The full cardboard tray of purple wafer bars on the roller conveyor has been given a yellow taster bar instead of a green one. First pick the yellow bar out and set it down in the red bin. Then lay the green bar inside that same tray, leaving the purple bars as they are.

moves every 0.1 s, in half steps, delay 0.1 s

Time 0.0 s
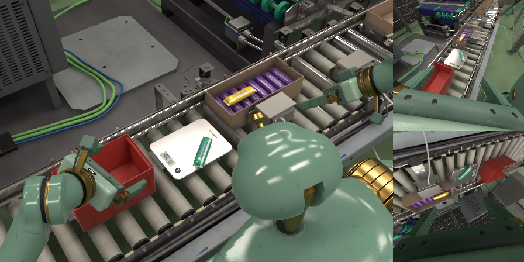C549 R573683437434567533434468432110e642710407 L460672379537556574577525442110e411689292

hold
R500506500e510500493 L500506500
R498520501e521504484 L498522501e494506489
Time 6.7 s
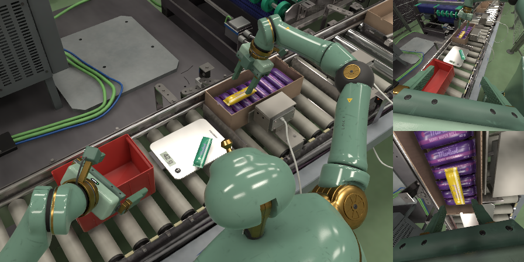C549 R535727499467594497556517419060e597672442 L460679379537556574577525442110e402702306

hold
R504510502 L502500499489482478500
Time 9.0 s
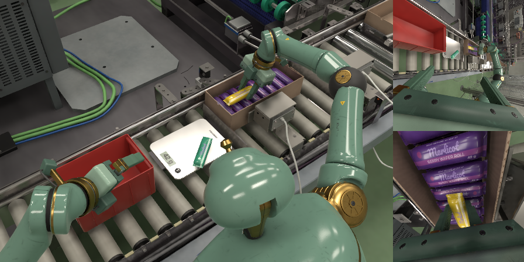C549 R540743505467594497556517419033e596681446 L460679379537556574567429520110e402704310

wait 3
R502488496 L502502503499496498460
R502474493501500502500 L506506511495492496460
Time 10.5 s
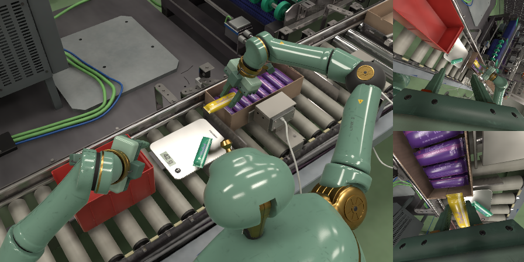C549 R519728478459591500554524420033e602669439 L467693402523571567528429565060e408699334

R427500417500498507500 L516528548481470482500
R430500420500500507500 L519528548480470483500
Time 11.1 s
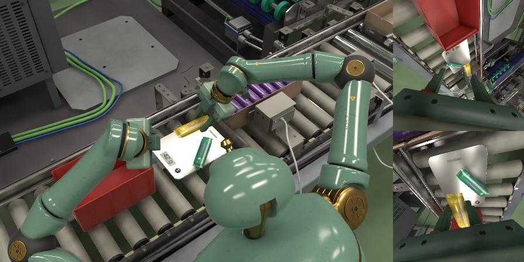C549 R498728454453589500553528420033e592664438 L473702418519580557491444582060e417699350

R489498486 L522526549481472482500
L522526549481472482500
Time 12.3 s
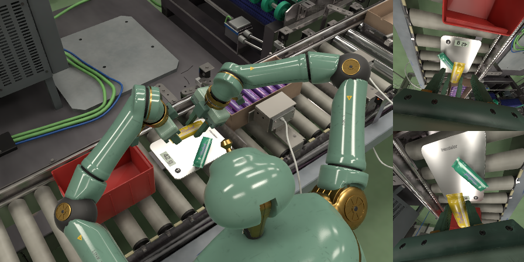C549 R495728452452588500553529420033e591663438 L482715439521590539445478580060e432701366

L502506503
L506516508502498499500
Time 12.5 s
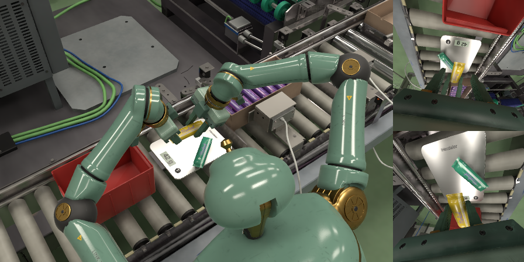C549 R495728452452588500553529420033e591663438 L482715439521590539445478580060e432702366

L511530514
L513540518502496499484
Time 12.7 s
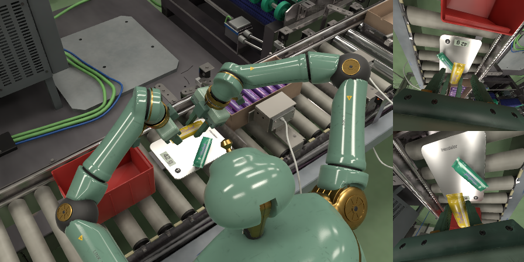C549 R495728452452588500553529420033e591663438 L483717440521589540444477580060e433703367

L512538519
L511530514
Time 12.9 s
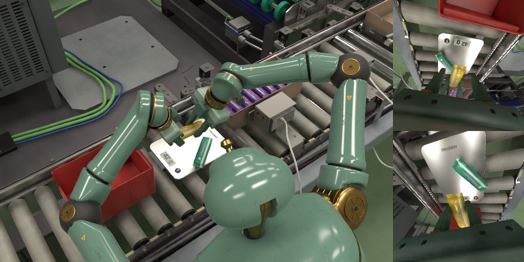C549 R495728452452588500553529420033e591663438 L484723443521589541443477579044e434707368

L508520511
L508514507
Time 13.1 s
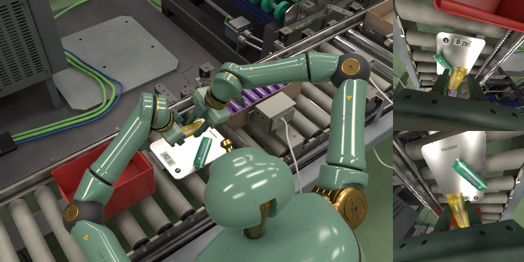C549 R495728452452588500553529420033e591663438 L485725444521589541443477579044e435709369

L502506503
hold
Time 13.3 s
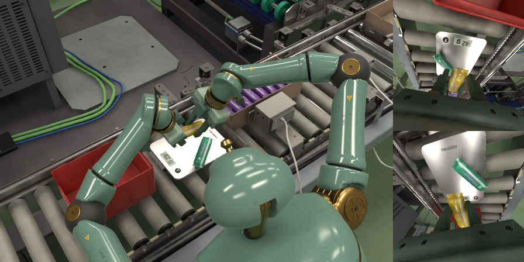C549 R495728452452588500553529420033e591663438 L486726445521589541443477579044e436709369

hold
L502498499500500500483
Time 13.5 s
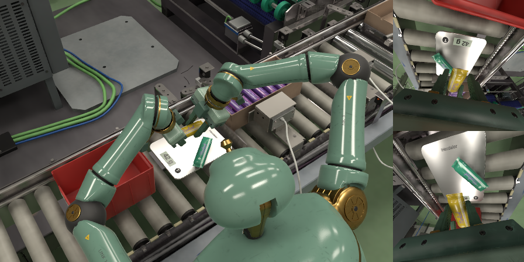C549 R495728452452588500553529420033e591663438 L485726445521589541443477579044e436709369

hold
hold
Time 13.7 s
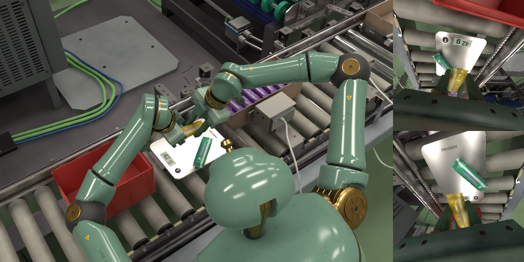C549 R495728452452588500553529420033e591663438 L486726445521589540443477579033e436709369

hold
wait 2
R500500497500500500527 L500498500501500502490
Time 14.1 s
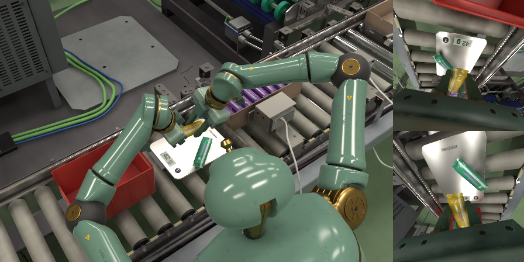C549 R495728452452588500553529420033e591663438 L486726445521589540443478579033e436709369

hold
hold
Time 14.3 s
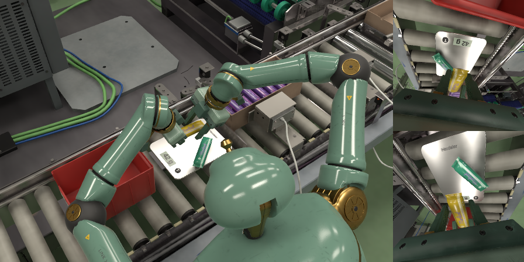C549 R495728452452588500553529420060e591663438 L485726445520589541443477579033e436709369

hold
L498496494
L492492489500500497500
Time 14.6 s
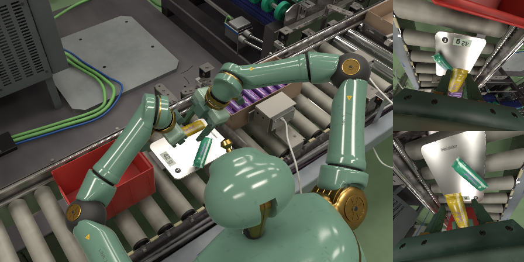C549 R495728452452588500553529420060e591663438 L485726445520589541443477579033e436709369

L478486481e482506486
L464478469500500497500
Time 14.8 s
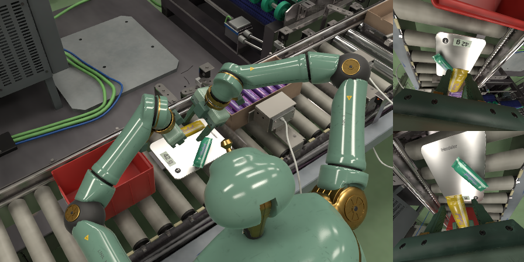C549 R495728452452588500553529420060e591663438 L485726444521589541443477579033e435709368

R502500499502498499500 L450474460500500497500
R503500498503496498500 L436474455500502497500
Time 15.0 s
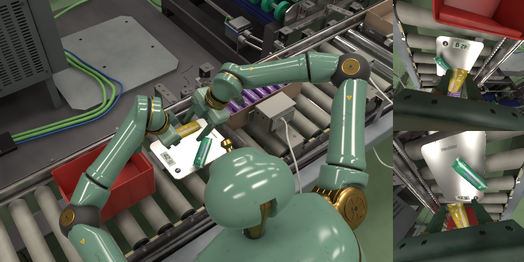C549 R495728452452588500553529420060e591663438 L480723440522588541443477579033e429709364

R505504494507492492500e493500500 L423482455501502494500
R508508491512486486500e490502503 L416490456500502493500
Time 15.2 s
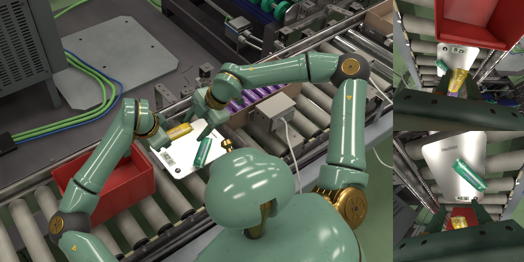C549 R496729452454589501555529422060e591663438 L472720436523588542443478579033e423710359

R509512488517482482500e484504505 L412496456500502493500
R512514486519478478500e482504506 L411498459501502494500
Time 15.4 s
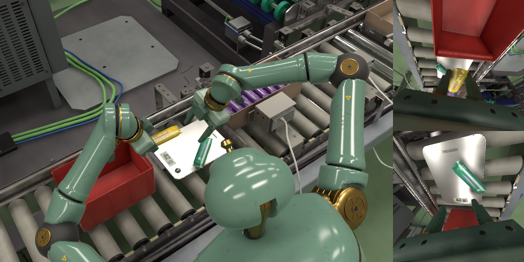C549 R497730451459591503561530427060e589663438 L463720431526587541443480579033e418711352

R514516485520478477500e479504506 L411498459501502494500
R512514486520478477500e475506506 L411498459501500494500
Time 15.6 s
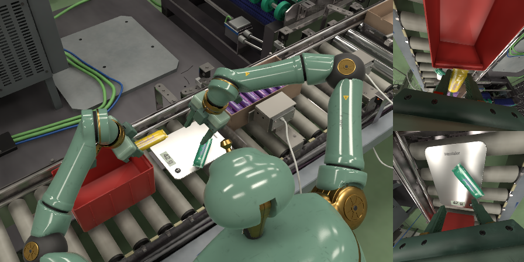C549 R498732449466594506569529434060e587664439 L453720427529586542443480580033e414712345

R512514486520476477500e475506506 L417498463501500494500
R512514486520476477500e475508506 L427498467499502496500
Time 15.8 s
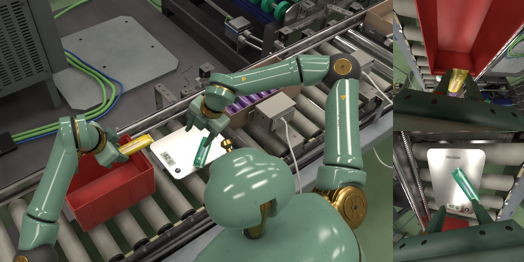C549 R499733448471595510575528440060e586664440 L446720424530586542443481580033e412713342

R515514486520478477500e472508506 L445498474500502497500
R513514488520478477500e474506505 L465498484
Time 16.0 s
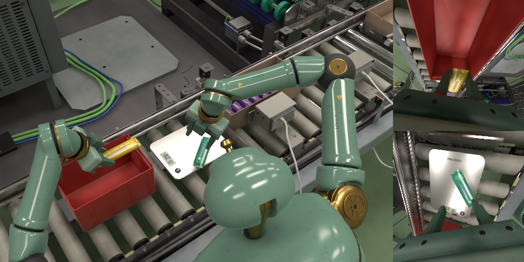C549 R500735446480597516584525452060e582666441 L436720419532585542443483580033e408713335

R510512487519478478500e470518510 L483498490
R512512489517480480500e478530517
